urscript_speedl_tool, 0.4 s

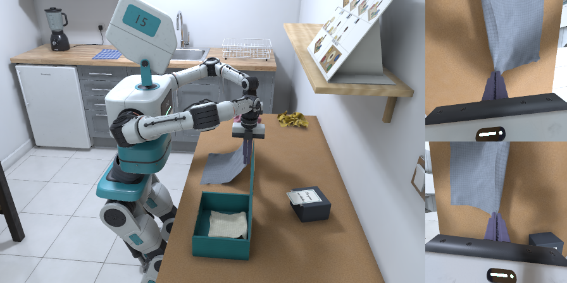R 146 749 1247, -1 100 0, 99 1 -10, 3. L 170 748 1489, 0 100 0, -100 -1 10, 3. Base. Camera 1673, 0 47 88, 100 0 0

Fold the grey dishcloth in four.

speedl(in_tool([-0.001, 0.072, 0.042, 0.00, 0.00, 0.00]), a=5) # right
rq_move(255) # right
speedl(in_tool([0.000, -0.071, 0.043, 0.00, 0.00, 0.00]), a=5) # left
rq_move(254) # left
set_base([0.000, 0.000, 0.000])
